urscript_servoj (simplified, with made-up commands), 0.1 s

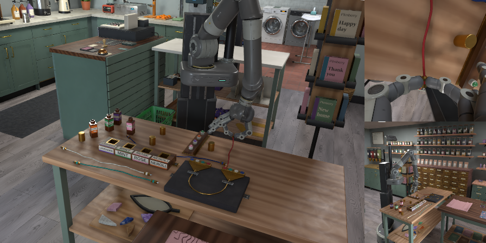R joints -28 35 5 135 -38 25 159, 353 135 45, -5 -20 -98, -22 -95 21, 3, tips 0 -16 158, 30 111 167, 0 11 160, -30 111 167. Torso joints 858. Base. Camera 1697 -201 746, -90 6 -42, 5 100 5
servoj([-0.4806, 0.6193, 0.0786, 2.3549, -0.6622, 0.4303, 2.7712])
rq_move(250)
set_thumb([0.000, -0.016, 0.158])
set_index([0.030, 0.111, 0.167])
set_middle([0.000, 0.011, 0.160])
set_ring([-0.030, 0.111, 0.167])
set_torso([0.858])
set_base([0.000, 0.000, 0.0000])

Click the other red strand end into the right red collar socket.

servoj([-0.5030, 0.6196, 0.0325, 2.3381, -0.6754, 0.4405, 2.6699])
rq_move(255)
set_thumb([0.000, -0.008, 0.153])
set_index([0.030, 0.109, 0.169])
set_middle([0.000, -0.003, 0.152])
set_ring([-0.030, 0.109, 0.169])
set_base([0.000, 0.000, 0.0001])
